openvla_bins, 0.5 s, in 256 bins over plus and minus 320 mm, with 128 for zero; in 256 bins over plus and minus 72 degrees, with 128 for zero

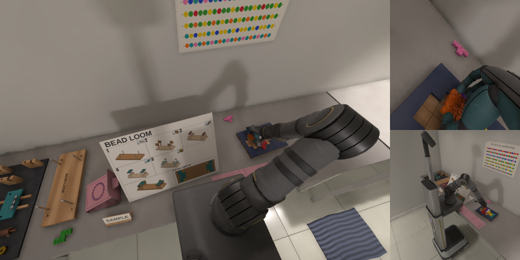R 295 42 824, 0 59 81, -33 -76 56, 22, tips 12 16 91, 14 62 91, 5 37 52. Base. Camera 724, 0 -58 -81

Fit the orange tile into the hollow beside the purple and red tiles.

128 129 130 128 128 128 20 128 126 128 128 129 129 128 128 128 128 128 128
